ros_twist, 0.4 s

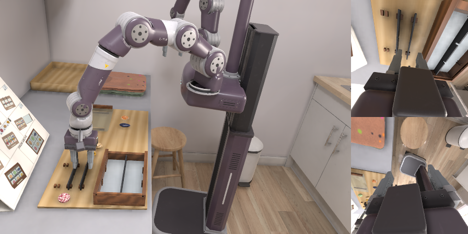R 237 -378 1076, 0 0 -100, -83 -56 0, 94. L 432 458 888, 0 0 -100, -98 -18 0, 40. Base. Camera 118 1144 1488, 3 -88 -47, -99 -10 12

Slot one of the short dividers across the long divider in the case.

right_twist: {linear: {x: -0.001, y: 0.000, z: 0.000}, angular: {x: 0.00, y: 0.00, z: 0.00}}
right_gripper: {position: 0.094}
left_twist: {linear: {x: 0.001, y: -0.003, z: -0.034}, angular: {x: 0.00, y: -0.01, z: 0.00}}
left_gripper: {position: 0.019}
cmd_vel: {linear: {x: 0.000, y: 0.000}, angular: {z: 0.000}}
